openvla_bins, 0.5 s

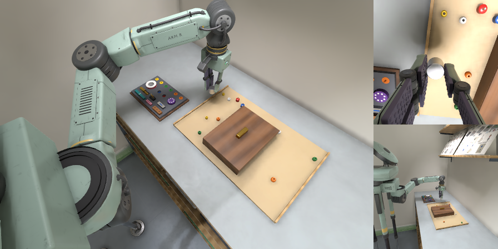R 99 -148 691, 4 58 81, 76 51 -40, 23. Base. Camera 587, -3 -58 -81

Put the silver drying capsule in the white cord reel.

40 103 155 128 128 128 0 128 128 128
